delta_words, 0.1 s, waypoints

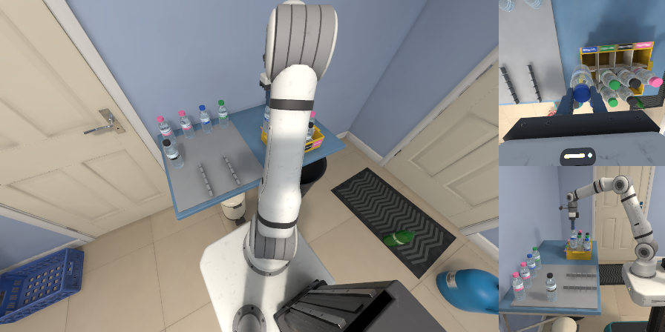R 99 411 666, 0 100 1, 89 0 45, 30. Base. Camera 692, 0 80 60, 100 0 0

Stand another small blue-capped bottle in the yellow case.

R right 38 up 8 near 15 cw 1 close 12 B500500500
